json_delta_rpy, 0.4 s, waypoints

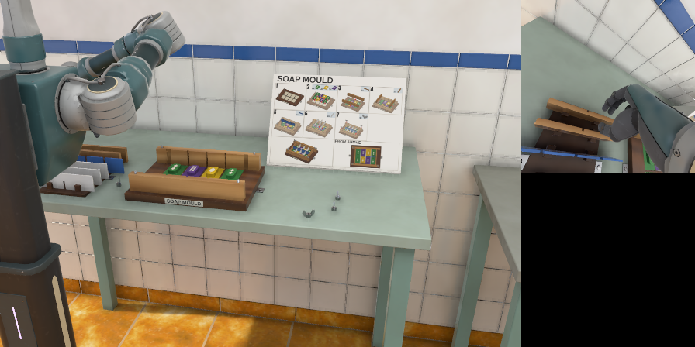R 517 121 117, -1 0 -100, 98 -22 -1, 24, tips 15 27 125, 23 66 125, 6 67 125, -10 40 66, -21 39 60. Base. Camera -892 -689 669, 89 19 -42, 20 -98 -1

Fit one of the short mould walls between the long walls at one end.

{"arm": {"position": {"x": 14.7, "y": 24.7, "z": -27.7}, "rotation": {"roll": 0.6, "pitch": 0.1, "yaw": 12.5}, "thumb": {"thumb_x": 0.1, "thumb_y": -0.2, "thumb_z": 0.0}, "index": {"index_x": 0.0, "index_y": 0.2, "index_z": 0.0}, "middle": {"middle_x": 0.0, "middle_y": 0.2, "middle_z": 0.0}, "ring": {"ring_x": -0.1, "ring_y": 0.1, "ring_z": 0.4}, "little": {"little_x": 0.1, "little_y": 0.1, "little_z": 0.4}}, "base": {"forward": 0.0, "left": -0.1, "turn_left": 0.0}}
